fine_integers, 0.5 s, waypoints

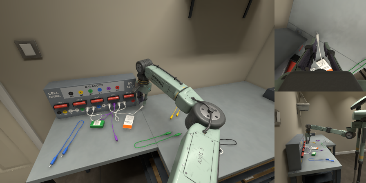R 828 153 70, 8 4 -100, -47 -88 -7, 22. Base. Camera 242 24 517, 82 23 -53, 27 -96 0
82779,15287,6962,-29951,7440,-1080,2230,0,0,0

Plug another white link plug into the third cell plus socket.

83215,16476,6845,-29768,5414,-909,2232,-2,1,0
